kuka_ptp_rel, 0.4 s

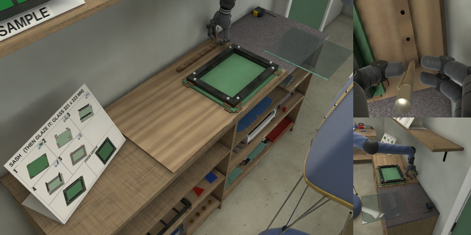R joints 75 59 -87 71 -69 -3 125, 843 -632 51, 14 4 -99, 90 -41 11, 24, tips 0 -24 159, 15 22 160, -15 23 161. Torso joints 832. Base. Camera 164 824 1124, 37 -58 -73, -84 -54 0

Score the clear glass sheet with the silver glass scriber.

PTP_REL {A1 1.60, A2 -2.99, A3 -2.47, A4 -0.53, A5 -4.42, A6 -6.65, A7 3.32}
GRIP(23.9)
SET_base({forward 0.0, left -0.1, turn_left -0.05})
